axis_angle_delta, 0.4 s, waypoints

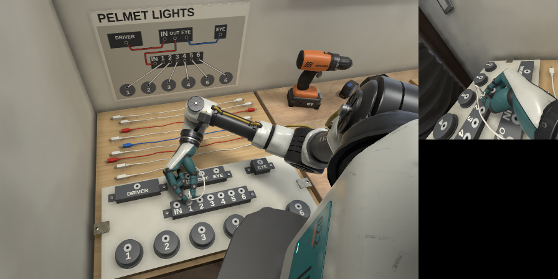R 300 -203 65, -64 56 -52, 64 77 4, 0, tips 17 37 123, 17 57 125, 7 45 63, -10 43 56, -22 42 51. Base. Camera 131 105 677, 24 -62 -74, -91 -40 4

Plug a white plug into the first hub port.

position: -0.2 0.0 -0.9; rotation: -0.96 0.27 -0.08 0.2; thumb: 0.2 2.6 -1.2; index: 0.4 -2.6 -1.3; middle: 0.0 0.0 0.0; ring: 0.0 0.0 0.0; little: 0.0 0.0 0.0
base: 0.0 0.0 0.0
